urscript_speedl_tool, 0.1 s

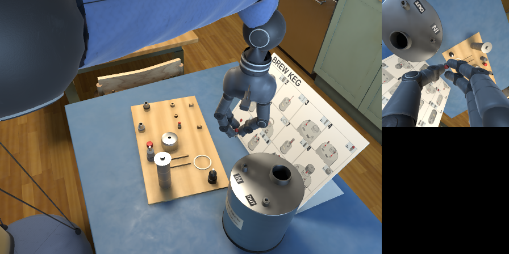R 117 554 513, -6 100 0, -95 -6 32, 0, tips 0 -11 177, 15 13 179, -15 9 177. Base. Camera 845, 0 73 68, 100 0 0

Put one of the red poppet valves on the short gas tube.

speedl(in_tool([0.102, -0.111, 0.022, 0.00, 0.01, 0.06]), a=5)
rq_move(255)
set_thumb([0.000, 0.000, 0.000])
set_index([0.000, 0.000, 0.000])
set_middle([0.000, 0.000, 0.000])
set_base([0.000, 0.000, 0.00])
